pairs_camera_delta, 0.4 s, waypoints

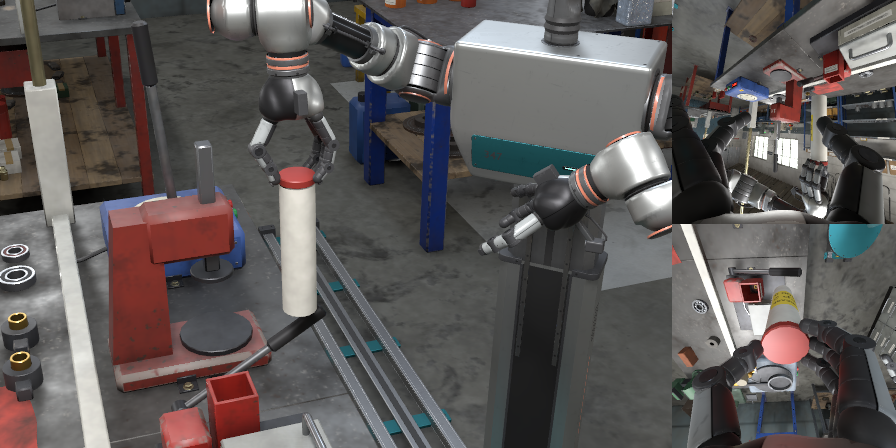R -60 -77 1388, 5 92 39, 93 -18 31, 49, tips 0 -32 144, 23 25 146, 0 35 147, -23 26 146. L 247 14 1433, -69 41 60, -45 41 -79, 76, tips 0 47 145, 23 -103 129, 0 -46 147, -23 -102 129. Base. Camera 1074, 0 -89 -46

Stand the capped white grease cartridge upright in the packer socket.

R: position x=-97 y=+81 z=-12 rotation rx=-0.1 ry=+0.2 rz=-0.5 grip=-15 thumb thumb_x=+0 thumb_y=+30 thumb_z=-10 index index_x=+0 index_y=-12 index_z=-3 middle middle_x=+0 middle_y=-26 middle_z=-8 ring ring_x=+0 ring_y=-13 ring_z=-3 | L: position x=+0 y=+0 z=+0 grip=+1 thumb thumb_x=+0 thumb_y=+1 thumb_z=+0 index index_x=+0 index_y=+0 index_z=+0 middle middle_x=+0 middle_y=+0 middle_z=+0 ring ring_x=+0 ring_y=+0 ring_z=+0 | base forward=+0 left=+0 turn_left=+0.0
